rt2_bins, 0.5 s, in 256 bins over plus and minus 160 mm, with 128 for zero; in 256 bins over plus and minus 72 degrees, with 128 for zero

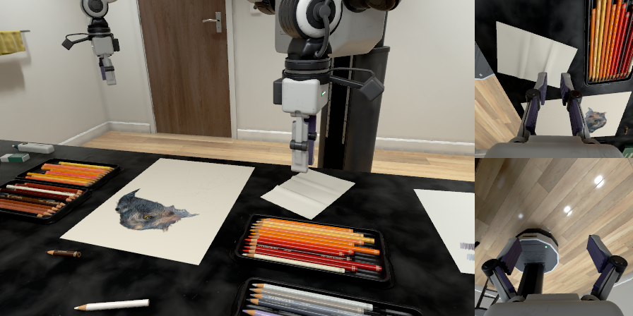R 680 -248 865, 0 0 -100, 0 -100 0, 96. L 490 464 821, -1 0 -100, 84 55 -1, 21. Camera 805 833 1036, -42 -81 -40, -88 48 -4

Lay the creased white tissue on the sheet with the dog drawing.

0 128 128 128 128 128 128 0 135 125 115 127 128 107 199
